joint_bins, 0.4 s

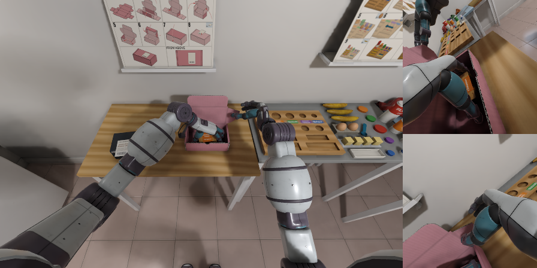R joints 15 11 0 115 19 -53 69, 704 -185 171, 54 70 -47, 76 -64 -8, 70, tips 21 13 154, 30 103 155, 6 103 154. L joints 41 19 -38 91 58 -73 -49, 635 -30 20, 8 -2 -100, -10 99 -3, 119, tips 21 14 152, 30 -129 154, 6 -130 155. Torso joints 546. Base. Head 0 52. Camera 131 0 719, 62 0 -79, 0 -100 0

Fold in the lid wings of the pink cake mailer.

126 130 121 131 121 129 138 151 128 128 128 128 128 128 128 128 128 128 128 128 128 128 128 128 255 128 128 128 128 128 128 128 127 128 128 128 128 128 128 128
